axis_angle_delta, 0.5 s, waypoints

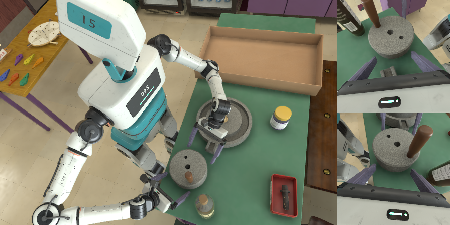R 351 -196 30, 10 66 -74, 99 -15 0, 128. L 379 -9 42, -10 -62 -78, -99 15 0, 128. Base. Camera 621 -327 1083, -41 35 -84, 83 54 -18

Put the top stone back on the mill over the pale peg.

right position: 0.1 1.2 0.3; rotation: -1.00 0.09 0.00 3.5
left position: -0.4 -1.7 -1.0; rotation: 0.87 -0.49 -0.03 0.7
base: 0.0 0.0 0.0
